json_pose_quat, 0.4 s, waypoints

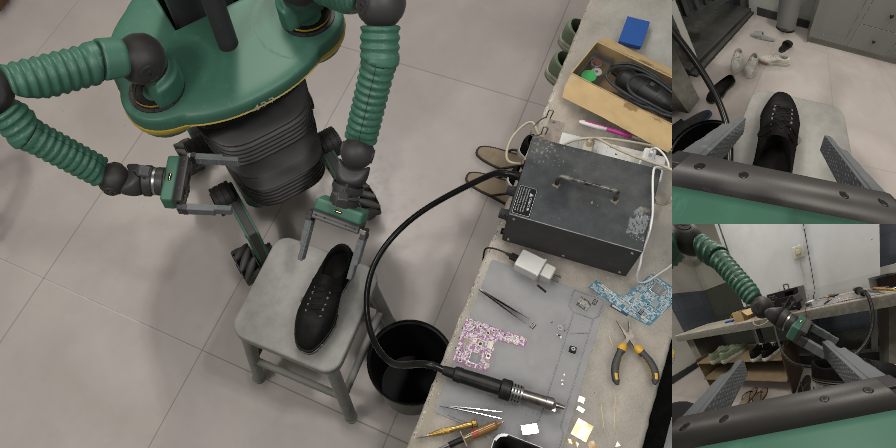R 342 -157 657, 54 84 -10, 84 -54 -3, 110. L 569 -51 543, 45 -62 -64, -81 -59 0, 110. Base. Camera 1194 -207 1949, -44 14 -89, 48 87 -10
{"right": {"position": [0.342, -0.157, 0.657], "rotation": [0.330, -0.655, -0.347, -0.584], "gripper": 0.110}, "left": {"position": [0.569, -0.051, 0.543], "rotation": [0.190, 0.809, -0.409, 0.377], "gripper": 0.110}, "base": [0.000, 0.000, 0.000]}

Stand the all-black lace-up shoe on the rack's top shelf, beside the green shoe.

{"right": {"rotation": [0.329, -0.656, -0.348, -0.584]}, "left": {"position": [0.575, -0.053, 0.510], "rotation": [0.210, 0.790, -0.400, 0.415], "gripper": 0.097}}
